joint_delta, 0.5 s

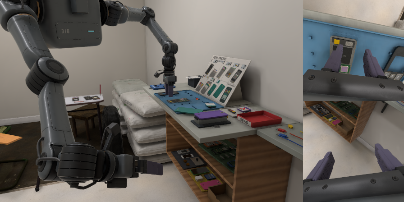R joints 47 3 79 28 -62 -97 86, 592 -242 60, 14 84 -52, 92 8 37, 94. L joints 56 98 -102 112 -46 -11 149, 220 535 49, 0 0 -100, -77 64 0, 48. Torso joints 536. Base. Camera 918 -653 412, -55 78 -28, 82 57 -3

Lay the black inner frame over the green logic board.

R500500499500501501499500 L464578481410562607368539 B500500500
